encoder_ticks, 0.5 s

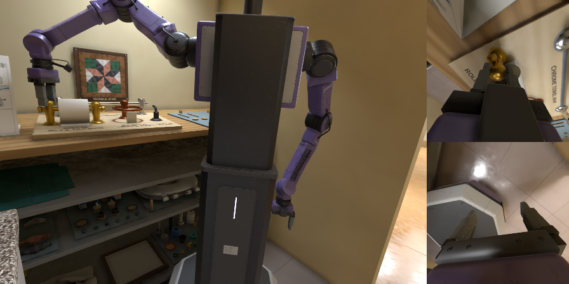R joints 38 22 40 62 -147 -25 118, 199 -242 420, 0 0 -100, 0 -100 0, 94. L joints 153 47 -97 87 59 -65 -9, 18 741 958, 1 1 -100, 100 8 1, 37. Torso joints 761. Base. Camera -774 34 1082, 96 8 -27, 10 -99 7
2485,2304,2499,2758,374,1762,3387,94,3785,2585,946,3037,2714,1303,1949,37,761,0,0,2048

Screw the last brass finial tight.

2484,2305,2501,2760,371,1759,3389,94,3738,2591,949,3038,2770,1279,2328,52,761,0,0,2049
